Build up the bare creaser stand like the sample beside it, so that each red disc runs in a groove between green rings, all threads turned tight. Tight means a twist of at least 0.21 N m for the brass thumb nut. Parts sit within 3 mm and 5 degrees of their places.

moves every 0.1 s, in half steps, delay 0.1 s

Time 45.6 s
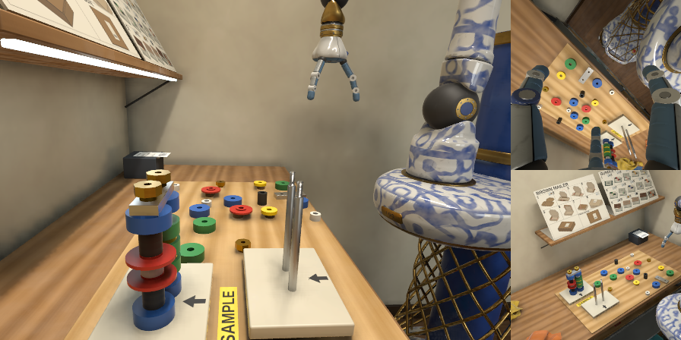C514 R548498462500600500536500407142t500418647i571541647m429541647e622418432

hold
B501495500
B505483500
B510468500
B513458500
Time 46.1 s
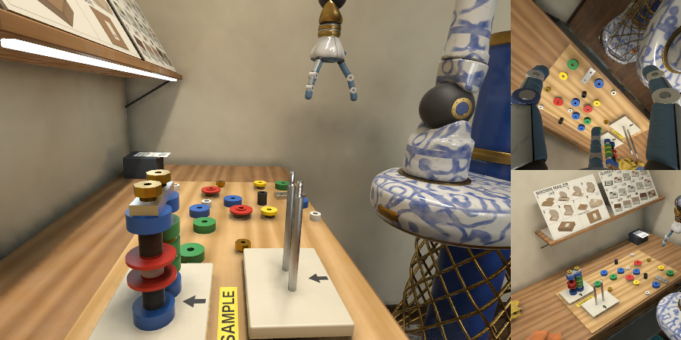C514 R546498466500600500536500407142t500418647i571541647m429541647e620418434

B512457500
B510465500
B506480500
hold
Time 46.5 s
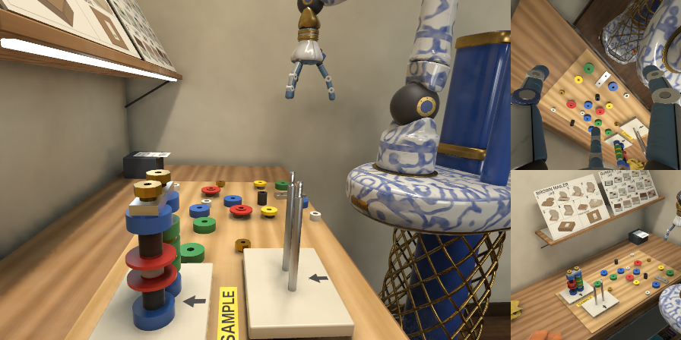C514 R535498480500600500536500407142t500418647i571541647m429541647e609418448

hold
hold
hold
hold
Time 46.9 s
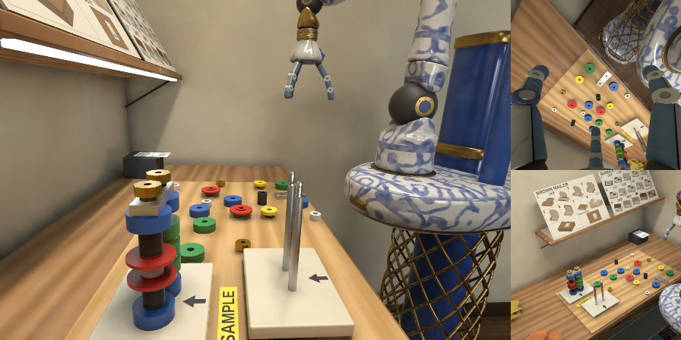C514 R535498480500600500536500407142t500418647i571541647m429541647e608418450

hold
R499514490500498500500t500503500i497499500m503498500
R497530480500494500500t500509500i493496500m507496500
R496550465500488500500t500512500i490494500m510494500
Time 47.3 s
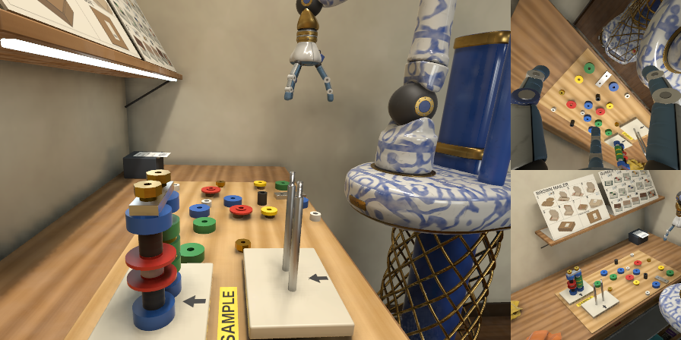C514 R535500478500600500537500407142t500420647i569540647m431540647e608418450

R493566453500484500500t500510500i491494500m509495500
R492574446500480500500t500508500i491495500m509495500
R492578441500478500500t500506500i491495500m509495500
R490578439499478501500t500505500i491495500m509495500
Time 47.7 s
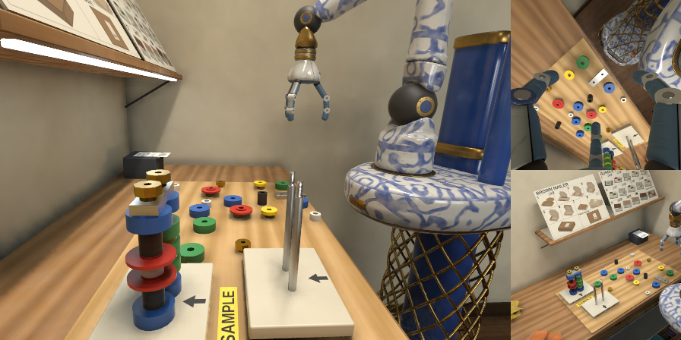C514 R533515468501600500548500413116t500433647i557533647m443533647e605418449

R488576436499478501500t500506500i491495500m509495500
R489572435500480503500t500507500i491495500m509495500
R489574432501478501500t500508500i491495500m509494500
R492574435499478501500t500508500i490494500m510494500
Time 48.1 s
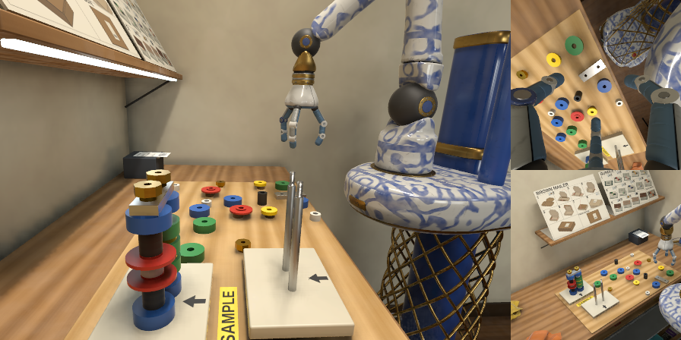C514 R531531454500600501562500421094t500441647i546527647m454527647e596418447

R496576439499478501500t500508500i490494500m510494500
R502574451499480501500t500508500i490494500m510494500
R504572459499482501500t500508500i495497500m505498500
R504556473499488501500t500510500i496498500m504498500
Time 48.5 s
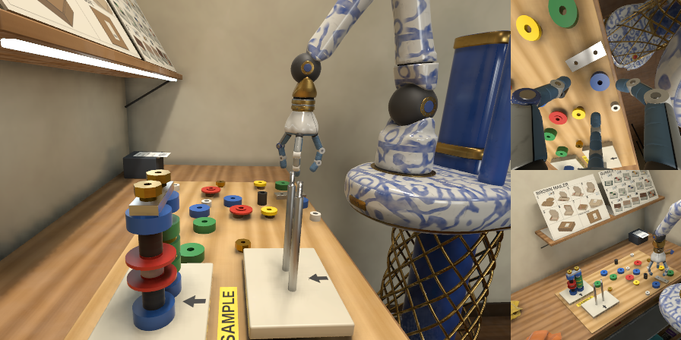C514 R531547443500600501573500432070t500451647i535520647m465520647e582420442

R504538484t500501499i498499499m503499499
R503522494t500507499i488493497m512493497
R500510500t500503500i499499500m501499500
R500504500t500505500
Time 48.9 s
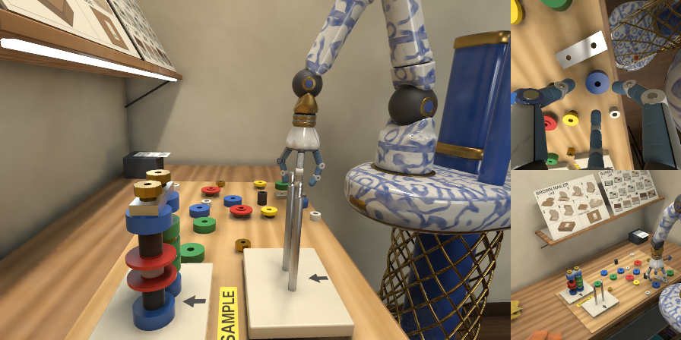C514 R531555440500600500576500435055t500458646i528516646m472516646e574422439

Rt500503500
hold
hold
Rt500501500
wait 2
R501512501
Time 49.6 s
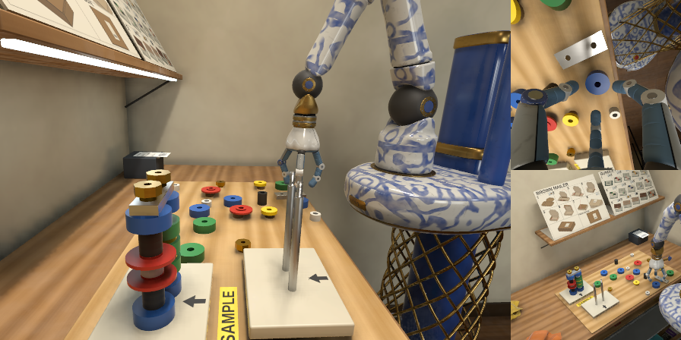C514 R531555440500600500576500435057t500463646i532518647m468518647e573423439

R503526503
R503540503
R501548501t500502500i498499500m502499500
R503542500t500503500i496498499m504498499
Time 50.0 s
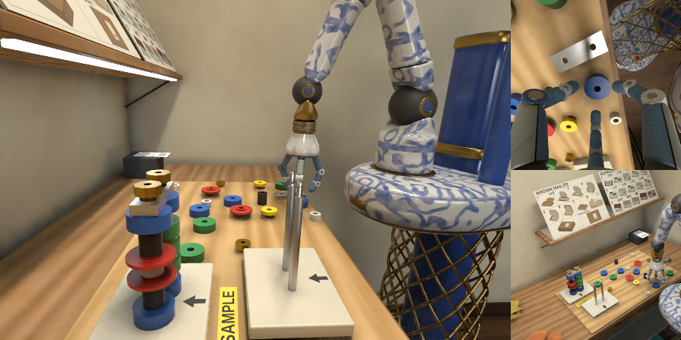C514 R532560440500600500576500435057t500463646i532518647m468518647e568425438

R501528499t500508498i489494497m511494497
Rt500502500i497498499m503498499
R500502500t500499501i502501501m498501501
Rt500497501i504503501m495503501
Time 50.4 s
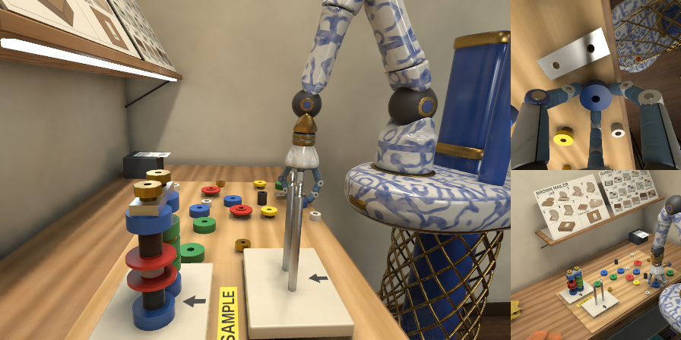C514 R532567440500600500576500435045t500468646i526515646m474515645e561428438

Rt500505499i494497499m506497499
R500500500t500512496i484491494m516491494
Rt500501500i499499500m501500500
Rt500502500i498499500m502499500
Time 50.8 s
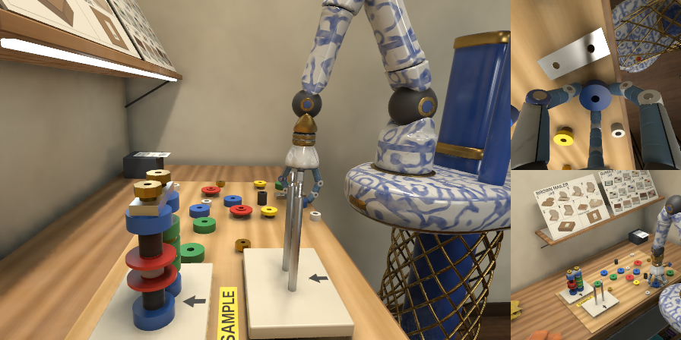C514 R532567440500600500576500435043t500469646i525514646m475514646e561428438

Rt500508498i490495497m510494497
Rt500515495i481490492m519489492
Rt500516494i481489491m519489491
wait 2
R500480500
R499458499
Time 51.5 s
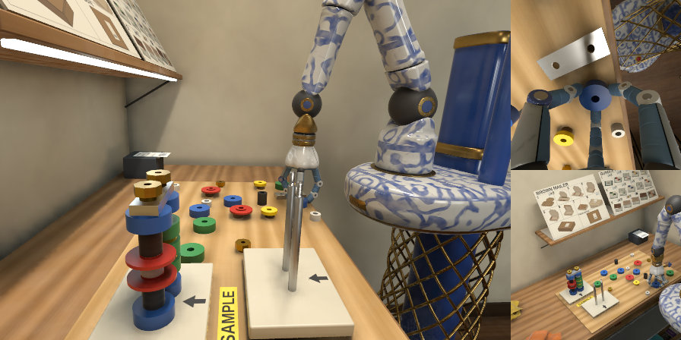C514 R532567440500600500576500435041t500470646i525514646m475514646e561428438

R496438484500506500500
R492426466500512500500
R489426441500518500500
R485434422500522500500
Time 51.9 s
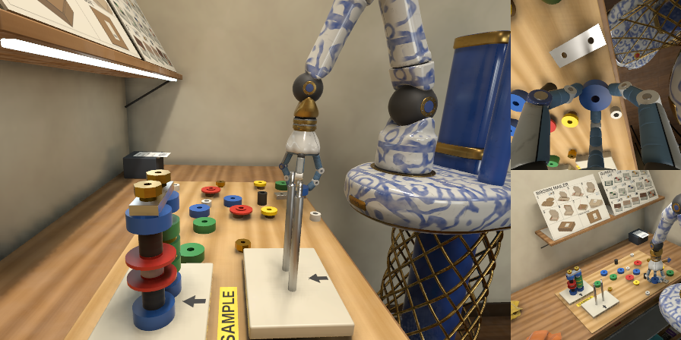C514 R531555436499600500573500432041t500470646i525514646m475514646e573423438

R481444409499524499500
R479448405499524499500
R481450407499524499500
R479452405500524500500
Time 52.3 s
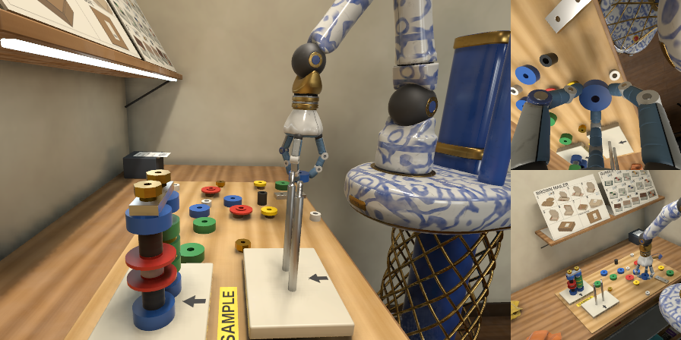C514 R528542418500600500560500420041t500470646i525514646m475514646e581421435

R481450404500524500500
R481448407497524500500
R481446409497524500500
R481444409499524499500
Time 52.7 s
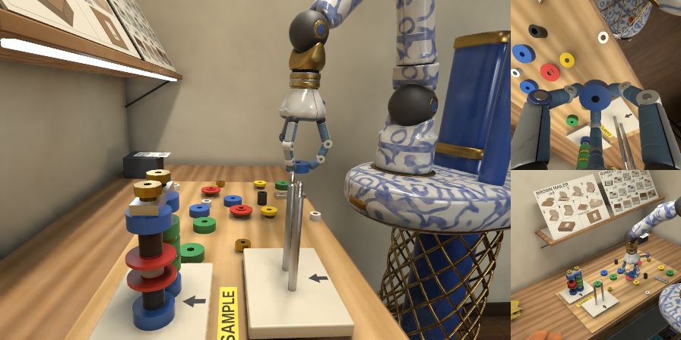C514 R524531398500600501545501411041t500470646i525514646m475514646e581421431

R482442408500524500500
R483444409499524501500
R481452407499524501500
R479464402497524500500e478524443
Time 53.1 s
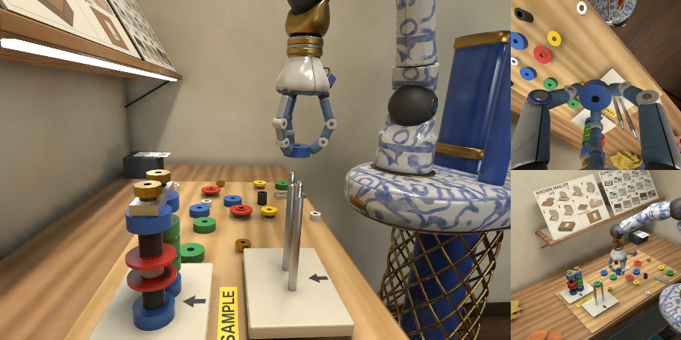C514 R520519379500600501529501404041t500470646i525514646m475514646e578423424

R479482402497522500500
R482498408499520501500
R486512432500516500500
R490520459500510500500
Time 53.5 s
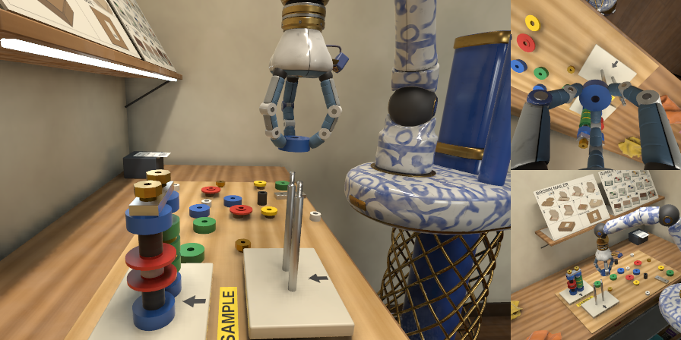C514 R516515358500600501513501401041t500470646i525514646m475514646e573430412

R494516483
R499510496
R500504500
R500500500497500500500
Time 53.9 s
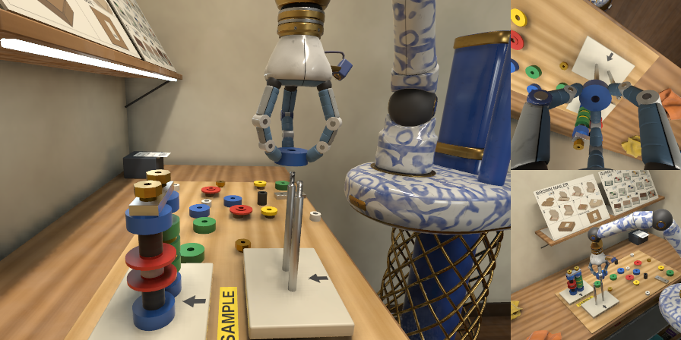C514 R514518353500600501508501400041t500470646i525514646m475514646e570433407

hold
hold
hold
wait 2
R503508503
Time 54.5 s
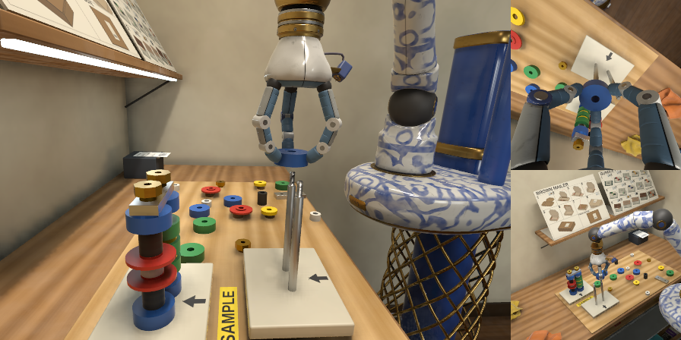C514 R514518352500600500508500400041t500470646i525514646m475514646e570433407

R506516503
R506518503
R503516500
R500522500
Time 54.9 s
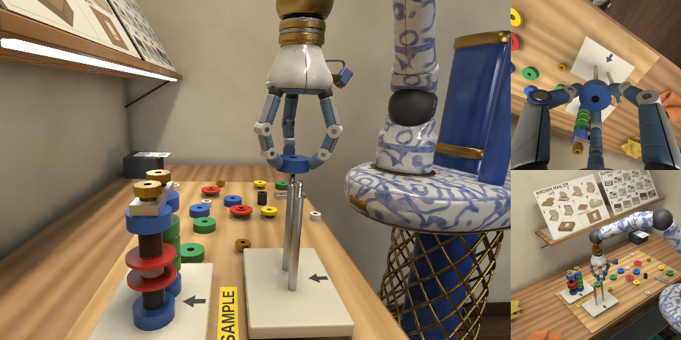C514 R515521353500600500508500400041t500470646i525514646m475514646e570433407

R500530500
R501532501
R501526501
R500514500
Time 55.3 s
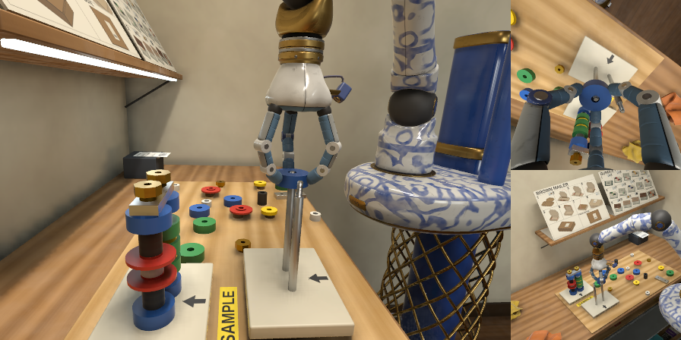C514 R515527353500600500508500400041t500470646i525514646m475514646e569434406

hold
hold
hold
hold
R501518501
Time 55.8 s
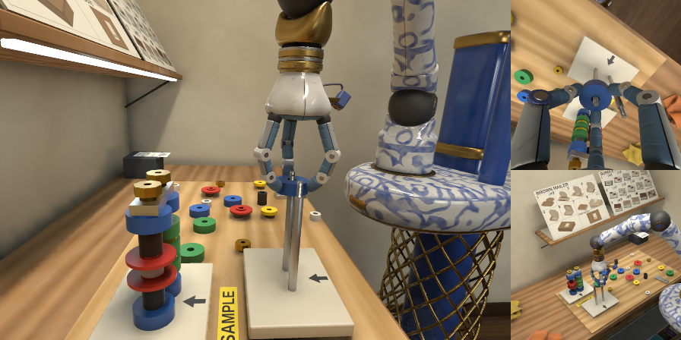C514 R515529353500600500508500400041t500470646i525514646m475514646e569434405

R501542501
R499566501
R499578501
R499564501t500514495m518488492
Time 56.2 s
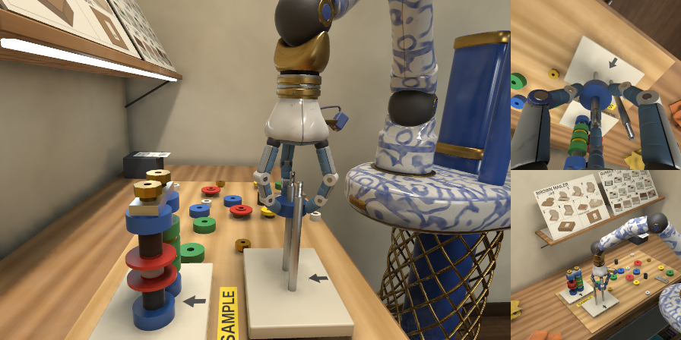C514 R515539353500600500508500400041t500471646i525514646m475514646e567437403

R500544500
R501522501
hold
hold
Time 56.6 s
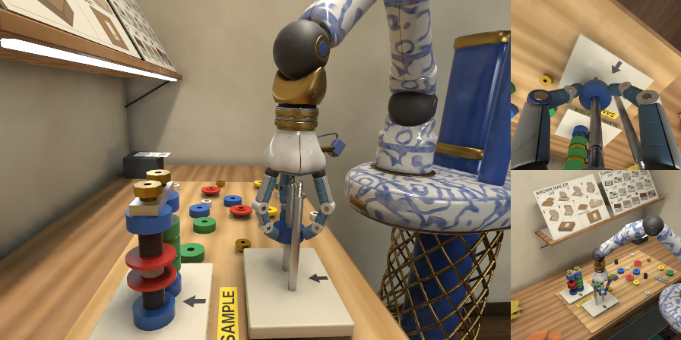C514 R515547353500600500508500400041t500470646i524514646m475514646e564440400

R499498501
Rt500511496i486491494m514491494
Rt500504499i495497499m505497499
Rt500499500i501500500m499500500
Rt500499500i501501500m499500500
R500498500t500498500i501501500m499501500
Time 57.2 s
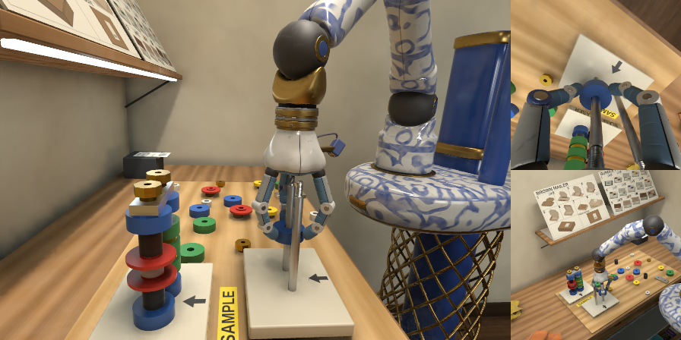C514 R515547353500600500508500400044t500470646i526515646m474515646e564440400

Rt500498500i501501500m498501500
Rt500498500i502501500
Rt500498500i503501500m497502500
hold
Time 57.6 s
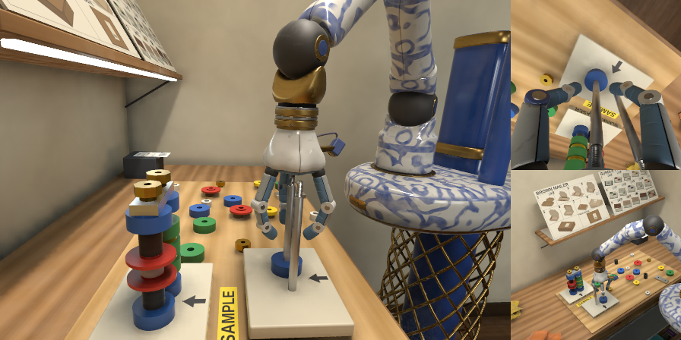C514 R515547353500600500508500400048t500467646i527516646m472516646e564440401

Ri502501500
Rt500499500
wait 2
R500482500t500498500i502501500m498501500
R500460500
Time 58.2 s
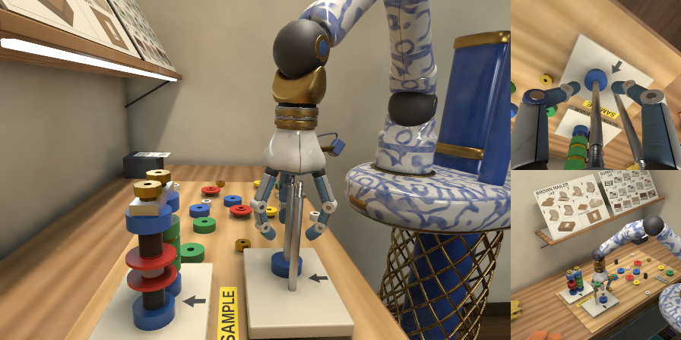C514 R515547353500600500508500400053t500465646i530517646m470517646e564440401

R500432500m498501500
R499412501
R494404506501502501500
R483412511501506501500
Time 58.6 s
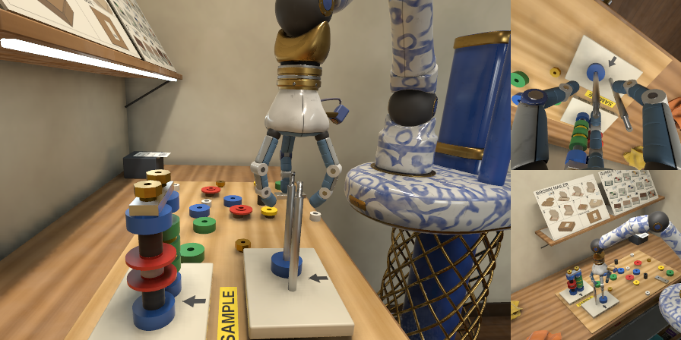C514 R515531353500600499508499400057t500463646i532518646m468518646e567436405

R457436528501510499500
R432462545501516499500
R418494553500518500500e467516501
R414518555500518500500
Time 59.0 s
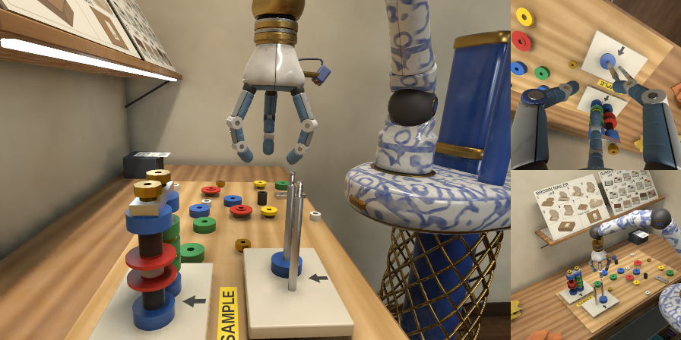C514 R504519360500600500499500400057t500463646i532518646m468518646e567434409

R416536552500518500500
R419548555500520500500
R422554552500520500500
R422556552500518503500
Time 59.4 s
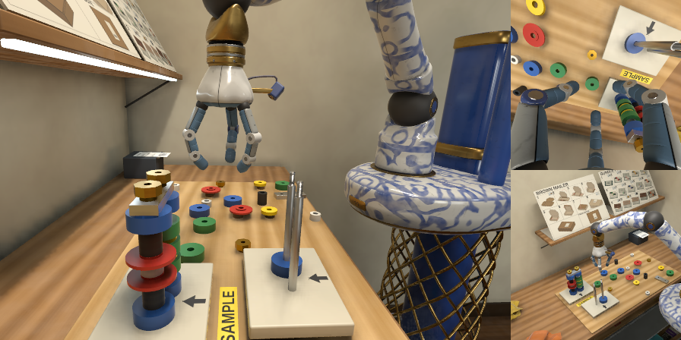C514 R487528371501600500485500401057t500463646i532518646m468518646e556440408

R422556552500518503500
R423554551499518501500
R423556551500520500500
R425556549501520501500
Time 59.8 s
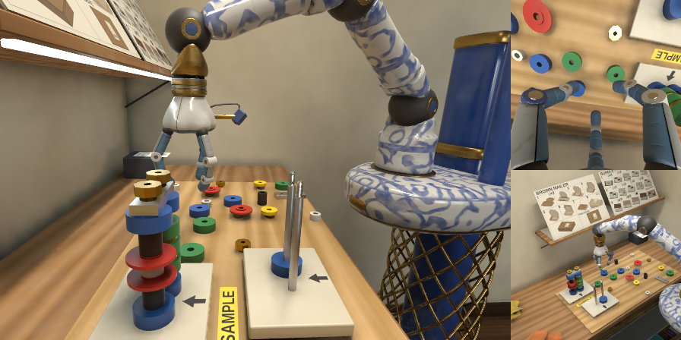C514 R470540382501600500471500404057t500463646i532518646m468518646e544451409

R429558545500518503500
R439560538499516501500
R462554524499512501500
R483544511
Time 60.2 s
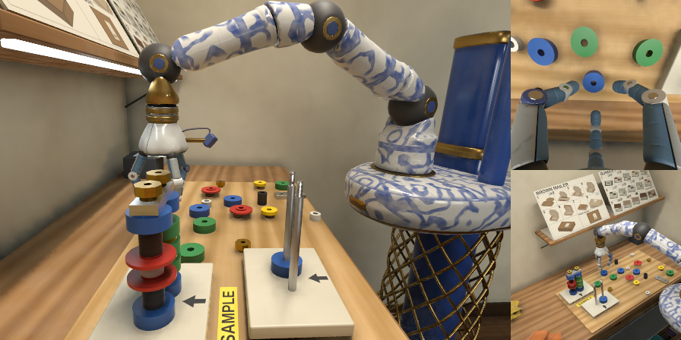C514 R456552391501600500459500409057t500463646i532518646m468518646e532465412

R496526501500502503500
R500514500
R500504500
hold
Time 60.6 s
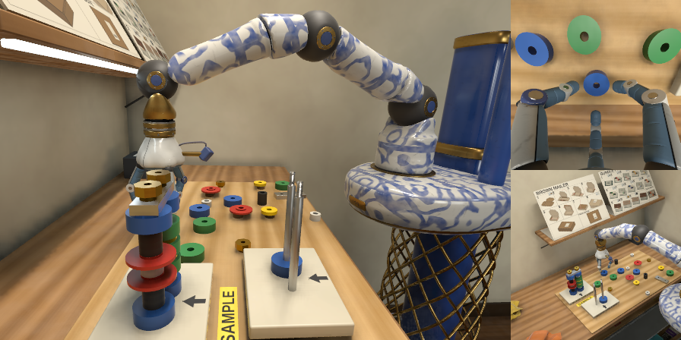C514 R455558392500600500458500409057t500463646i532518646m468518646e529470413

hold
R503510500
R507522501
R507534501
R504540501t500502500i498499500m502499500
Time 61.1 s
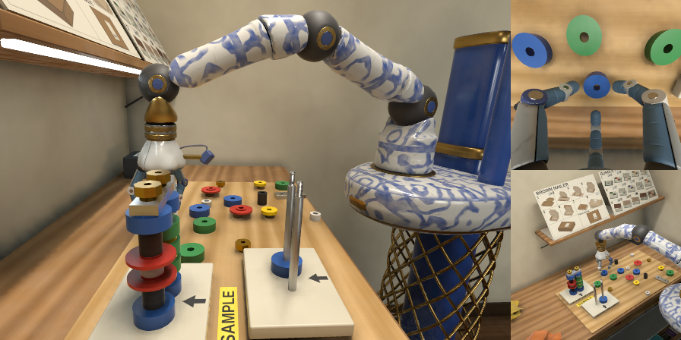C514 R455560392500600500458500409057t500463646i532518646m468518646e529470412

R501534501i496498499m504498499
R500522500t500507498i490494497m510494497
R500510500t500501500i498499500m502499500
Rt500506499i493496498m507496498
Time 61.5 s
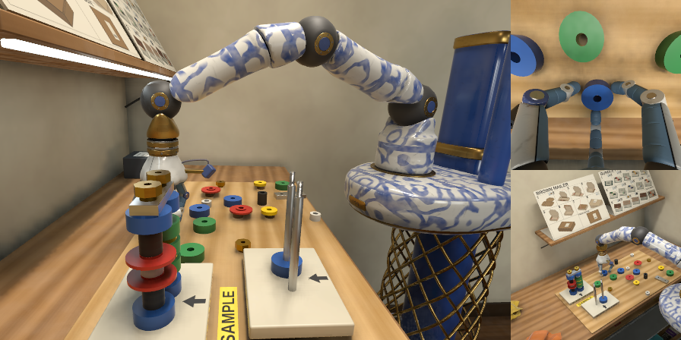C514 R456567392500600500458500409050t500466646i528516645m472516646e528472412

Rt500497502i504502502m496503502
Rt500502501i503502501m497502501
Rt500503499i495497499m505497499
Rt500511497i485491495m515491495
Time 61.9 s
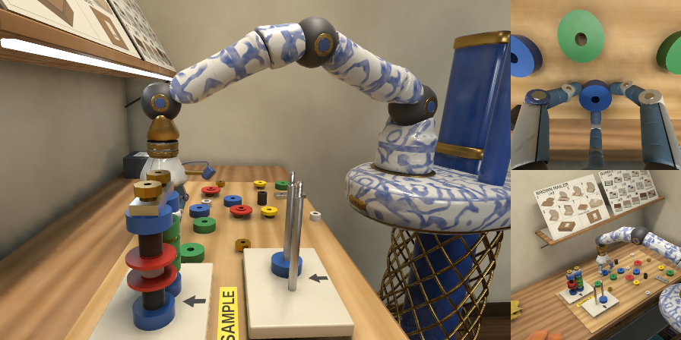C514 R456567392500600500458500409049t500467647i528516646m472516646e528473412

Rt500516494i478488491m522487491
Rm519489492
Ri481490492
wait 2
R500478500
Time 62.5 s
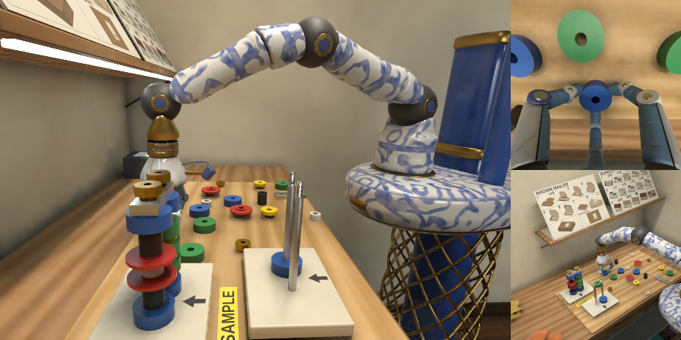C514 R456567392500600500458500409042t500470646i525514646m475514646e528473412

R503456497
R514432489500504500500
R528422477500510500500e534448483
R545420461500516500500
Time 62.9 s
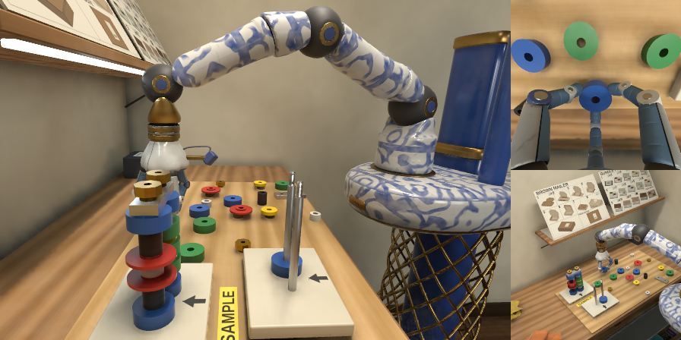C514 R458557391500600500456500410042t500470646i525514646m475514646e530468412

R561430448500518500500
R570436439501518499500
R572442437501518499500
R572444437500518497500
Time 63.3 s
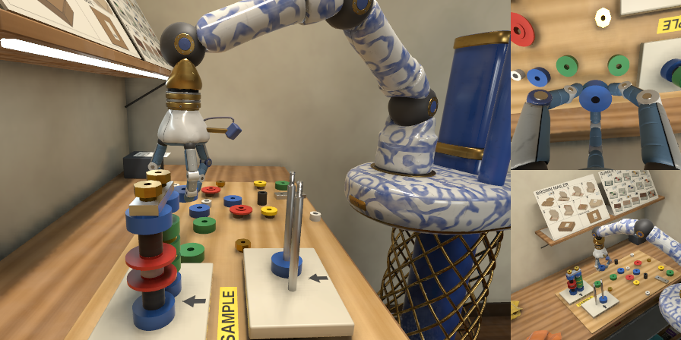C514 R471542379499600500445500417042t500470646i525514646m475514646e542455407

R572444439499518499500
R571442438500518500500
R571438438500518500500
R570436439500518497500
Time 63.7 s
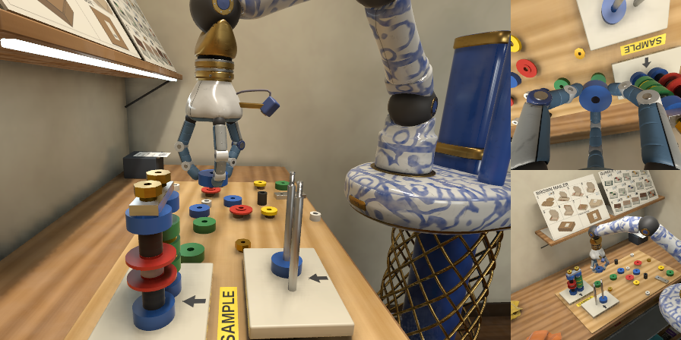C514 R486530366499600500434499425042t500470646i525514646m475514646e554445403

R568438441500518497500
R572442437500518500500
R575452434500518500500
R575472434499516499500
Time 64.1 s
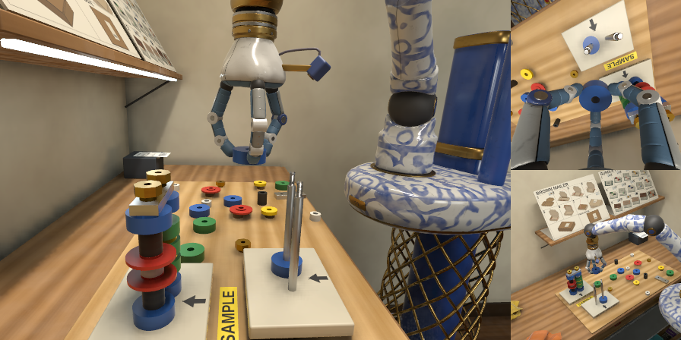C514 R501518353499600500424500435042t500470646i525514646m475514646e565440401

R571490438499516499500
R555508454499512499500
R535518470500506500500
R516518485
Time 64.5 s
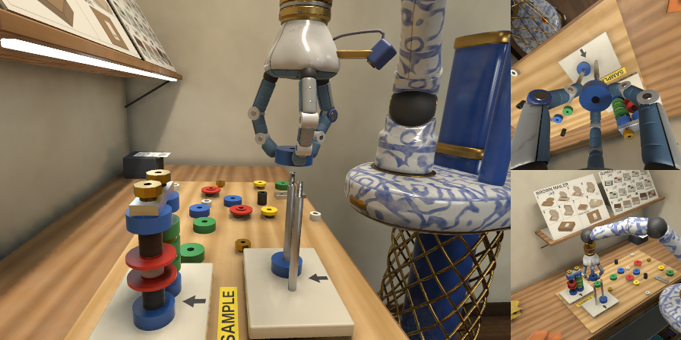C514 R515516342500600500418500442042t500470646i525514646m475514646e572438397

R504512496
R500504500499500499500
R499500501
hold
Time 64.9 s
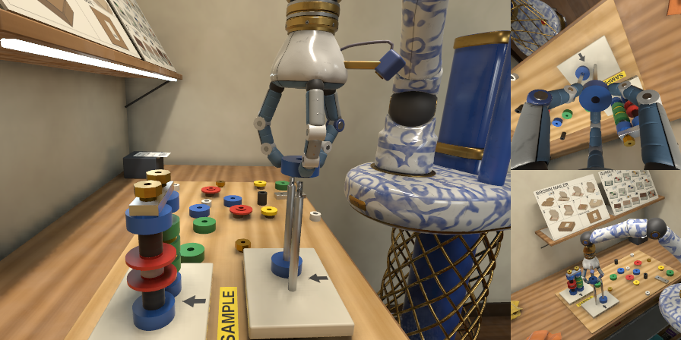C514 R516519340500600500418500443042t500470646i525514646m475514646e573439396

hold
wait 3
R504512501e506504492
R504526501i482489492e507504490
R501534501
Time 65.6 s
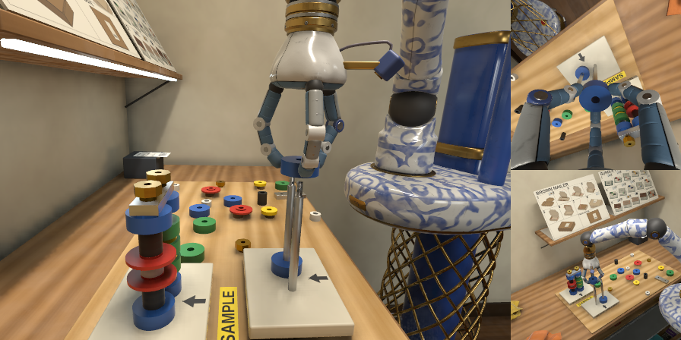C514 R516520340500600500418500443042t500470646i525514646m475514646e573439396

R501534501
R501532501
R500526500
R500514500
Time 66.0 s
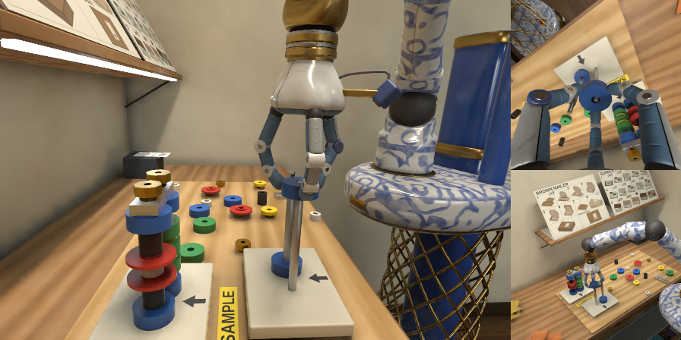C514 R517527340500600500418500443042t500470646i525513646m475514646e573440394

hold
hold
hold
hold
R500518500
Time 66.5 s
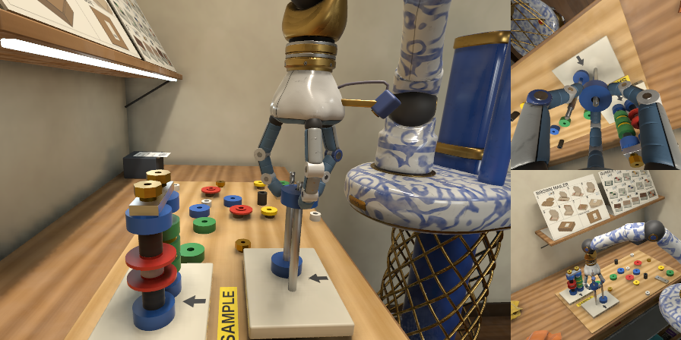C514 R516529340500600500418500443042t500470646i525513646m475514646e573441394

R500540500
R500564500
R500574503
R499564501
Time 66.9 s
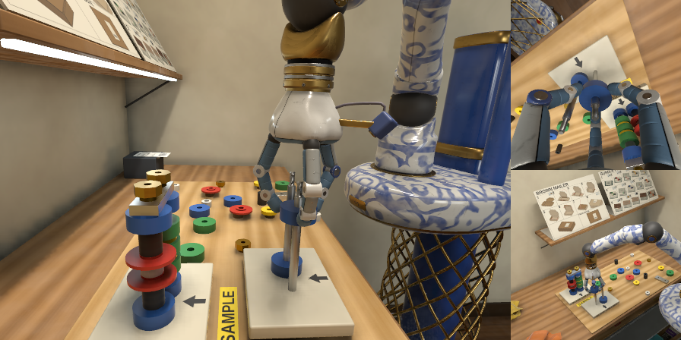C514 R516537340500600500418500443042t500470646i525513646m475514646e572443392

R500542500m517488492
R501520501
hold
hold
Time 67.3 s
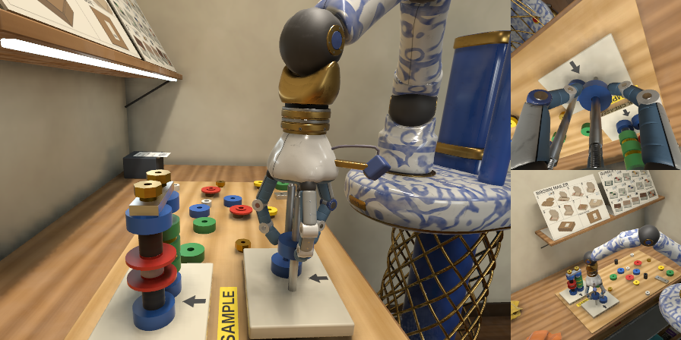C514 R516547340500600500418500443042t500470646i525513646m475513646e570447389

hold
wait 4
Rt500507498i490495497m509494497
Rt500501500i499500500m501500500
Rt500499500i501500500m499500500
